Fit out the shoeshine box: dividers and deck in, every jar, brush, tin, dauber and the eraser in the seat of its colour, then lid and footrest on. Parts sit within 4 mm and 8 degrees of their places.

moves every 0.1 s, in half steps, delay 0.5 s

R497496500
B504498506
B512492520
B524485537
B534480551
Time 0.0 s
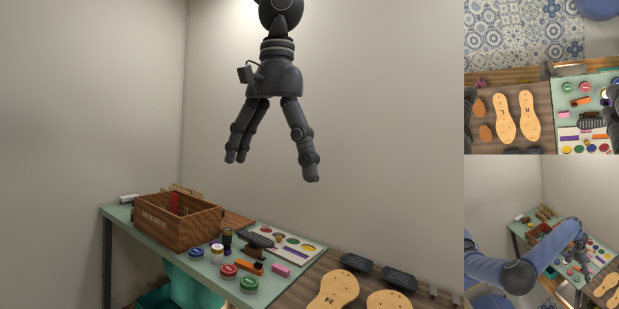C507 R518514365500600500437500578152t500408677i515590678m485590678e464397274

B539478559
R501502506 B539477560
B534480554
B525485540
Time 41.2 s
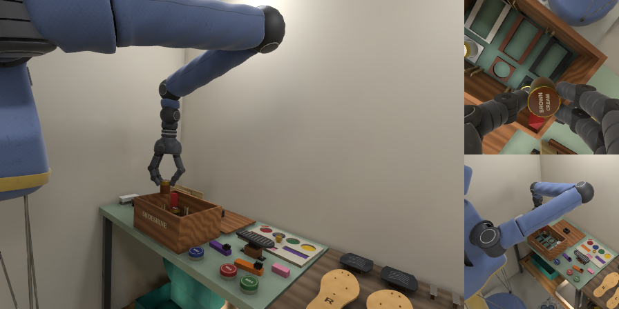C507 R446561495498600499403498524031t500473676i515526678m485526678e522432429

R502536499e508542493
R496514502
hold
hold
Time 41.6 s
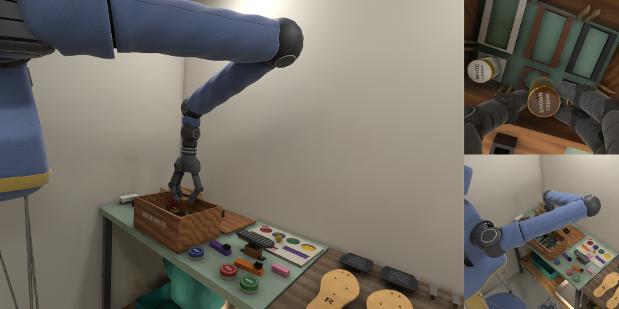C507 R462576493497600499411498545031t500473676i515526678m485526678e528443421

R497498499
R499502498
R499506498
R497508499
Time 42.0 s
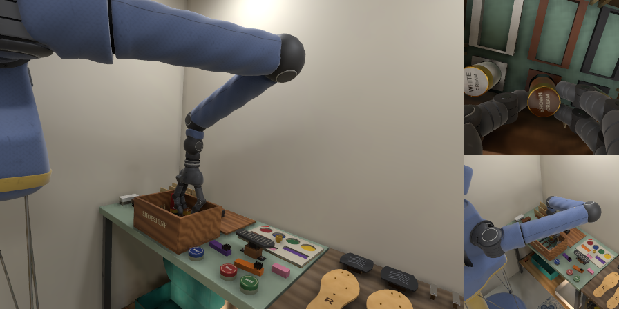C507 R465586492498600500414498551031t500473676i515526678m485526678e530451420

R497508499
R497508499
R496508502501502502500
R496506502
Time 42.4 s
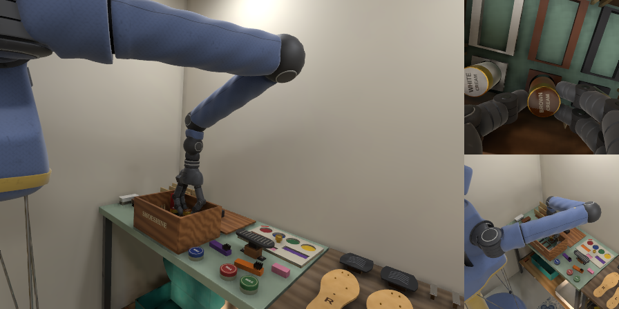C507 R465586492498600500414498551031t500473676i515526678m485526678e530452420

R497502499500500500500
R497496499
hold
hold
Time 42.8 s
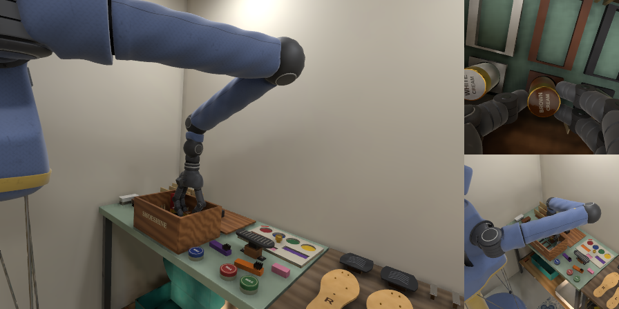C507 R465588492498600500414498551031t500473676i515526678m485526678e530453420

hold
hold
hold
R497498499t500505499i500494498m500495499
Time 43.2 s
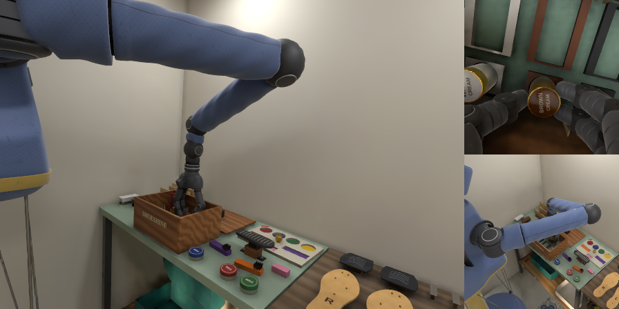C507 R464589492497600500414498551030t500473676i515526678m485526678e530454420

Rt500502499i500498499m500498499
Rt500499500i500501500m500501500
Rt500498500i500502500m500502500
Rt500498500i500502500m500502500
Rm500502500
Rt500497500i500503500m500503500
R497488499t500489500i500511500m500511500
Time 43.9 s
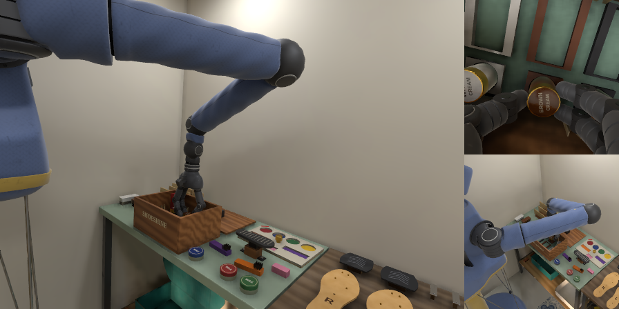C507 R465589492497600500414498551032t500472676i515527678m485527678e530454420

R497476499t500481500i500519500m500519500
R496454502500496500500t500475500i500525500m500525500
R492434506500488500500t500477500i500523500m500523500
R478418515500472500500e489444511
R461414527499456498500
R446422537499444498500
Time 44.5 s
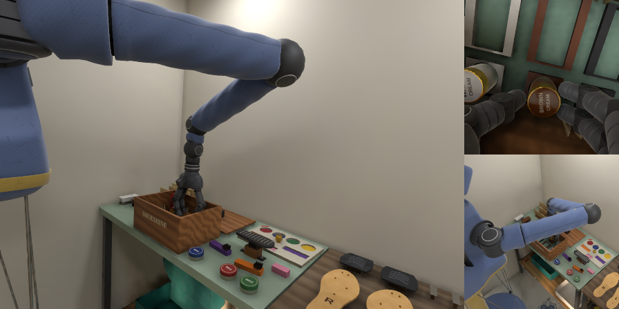C507 R465589492497600500414498551042t500467676i515532678m485532678e530454420

R439434542499440498500
R436450550502436499500e456458561
R432466550502434499500e453464565
R429480549502432499500e448476569
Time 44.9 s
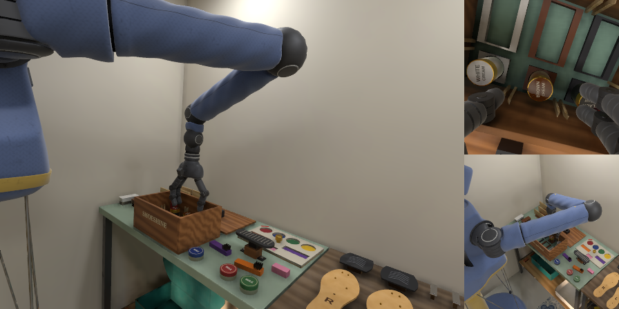C507 R462574494497600500408497538098t500439677i515560678m485559678e528442422

R427492549502434499500
R427510549502434499500
R430528546500436500500
R439550540499438498500e446520568
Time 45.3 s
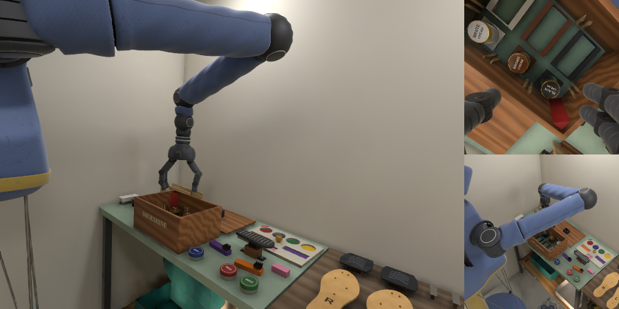C507 R451563502498600500400498501100t500438676i515561678m485561678e521434431

R449568534502442499500e448534563
R463574522502452499500
R479568513502464499500
R491550504502478499500
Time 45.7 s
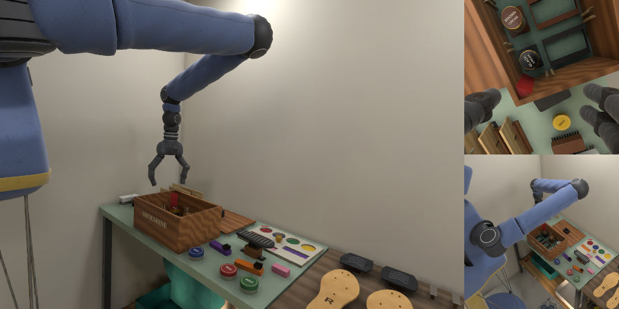C507 R437561513499600500412499453100t500438676i515561678m485561678e510430447

R496532500503488501500
R497514499
hold
hold
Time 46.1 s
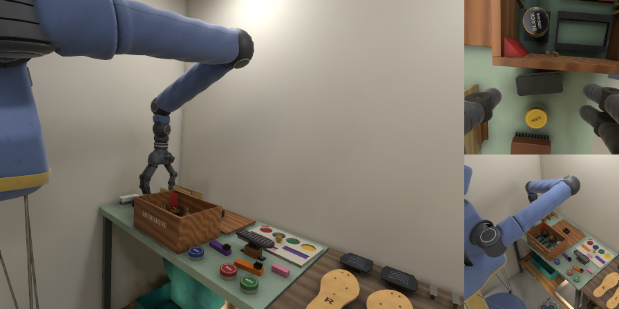C507 R426577520500600499441499419100t500438676i515561678m485561678e497438462

R497506499
R498516501
R501528502
R502536504
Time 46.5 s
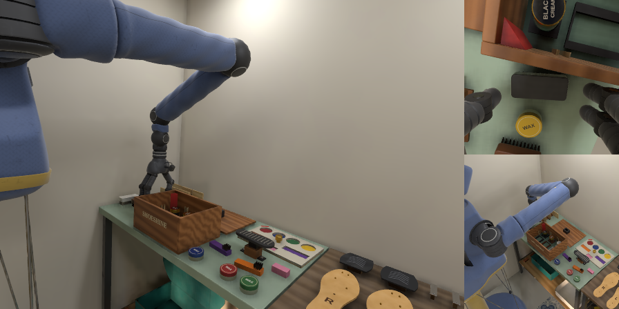C507 R425583521500600500448499415100t500438676i515561678m485561678e497442462

R501534502e491524510
R497526499
R496518500
R497514499
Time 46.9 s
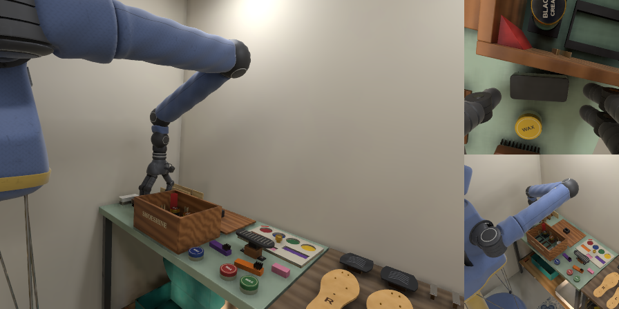C507 R425585521500600500448500415100t500438676i515561678m485561678e497443463

R498506501
hold
hold
R497498499t500511500i500492500m500492500
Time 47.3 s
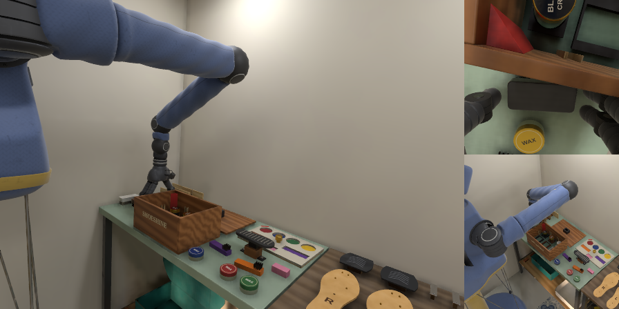C507 R426593521500600500448499415100t500438676i515561678m485561678e496448464

Rt500513500i500488500m500488500
Ri500488500m500488500
Rt500498500i500501500m500501500
Rt500502500i500499500m500499500
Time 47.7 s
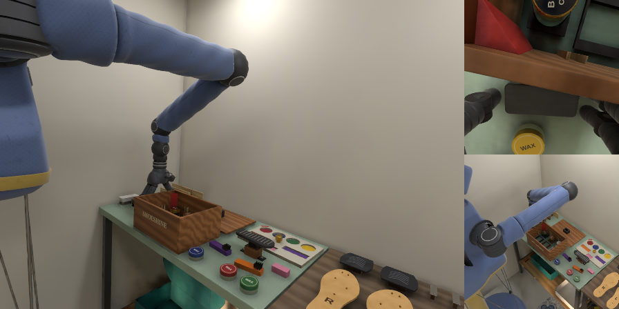C507 R426594521500600500448500415100t500438676i515561678m485561678e496449464

Rt500507500i500497500m500497500
Rt500508500
Rt500511499i500492499m500491499
Ri500491499
Rm500490499
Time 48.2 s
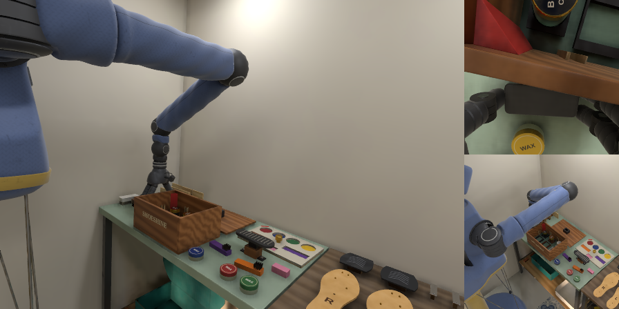C507 R426594521500600500448500415088t500444677i515555678m485555678e496449464

Rm500491500
R498492501t500511499i500492500m500492500
R498484501
R496476506500492500500
R493472516500480500500
R491474530499466498500
R488484539499452498500
R487496542500448500500
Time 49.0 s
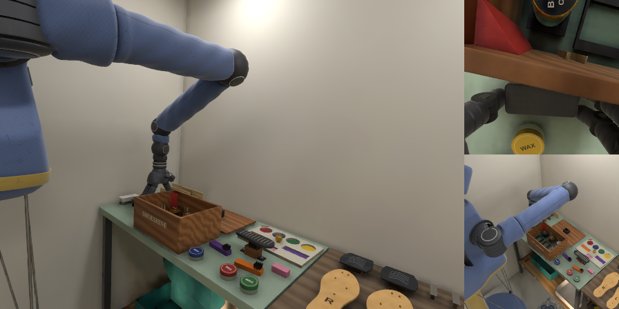C507 R426593521500600500448500415085t500446677i515554678m485554678e497448464

R490508539500452500500e469492524
R492514527502464499500e475498519
R493518514502480499500e484508513
R496514506502492499500
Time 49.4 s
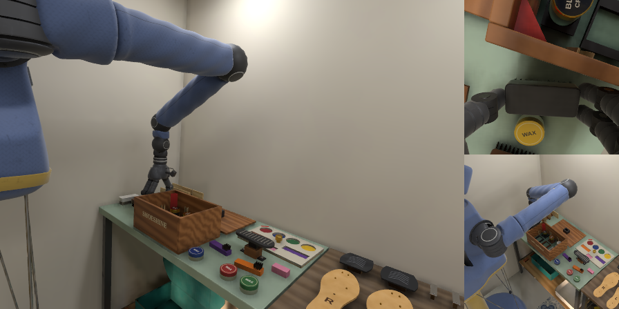C507 R425589526500600500464500407085t500446676i515554678m485554678e492443467

R498512501
R497506499
R497504499500500500500
hold
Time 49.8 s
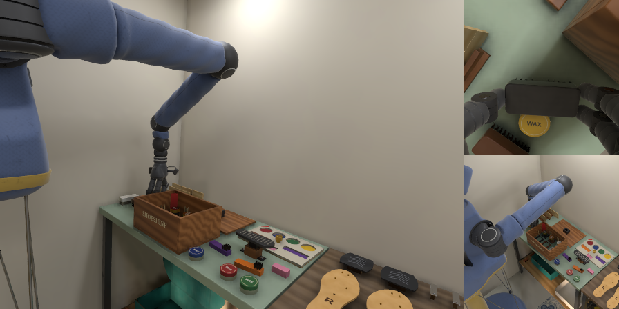C507 R423591533500600500495500400085t500446676i515554678m485554678e487442471

R497500499
hold
hold
hold
